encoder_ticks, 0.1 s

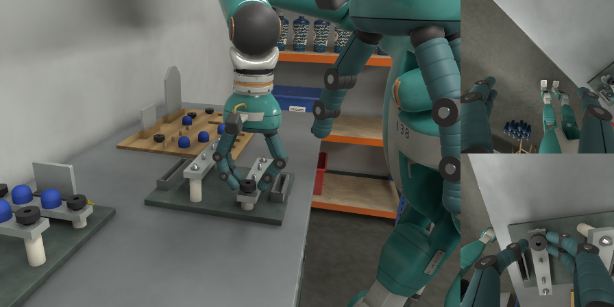R joints 114 46 -96 99 102 -72 119, 466 -60 914, 0 -1 -100, 71 -71 0, 28, tips 0 -23 145, 12 22 146, -12 22 147. L joints 133 69 -106 92 -61 84 -47, 508 232 1076, 0 0 -100, 0 -100 0, 126, tips 0 75 145, 12 -74 147, -12 -74 147. Torso joints 450. Base. Camera 736 435 1180, -40 -84 -36, -91 42 2
3350,2571,957,3176,3212,1232,3397,28,0,-23,145,12,22,146,-12,22,147,3565,2835,837,3094,1356,3004,1514,126,0,75,145,12,-74,147,-12,-74,147,450,0,0,2048

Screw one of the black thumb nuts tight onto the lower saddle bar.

3331,2574,983,3179,3194,1213,3095,30,0,-24,145,12,23,146,-12,22,147,3565,2835,837,3094,1356,3004,1514,126,0,75,145,12,-74,147,-12,-74,147,451,0,0,2048
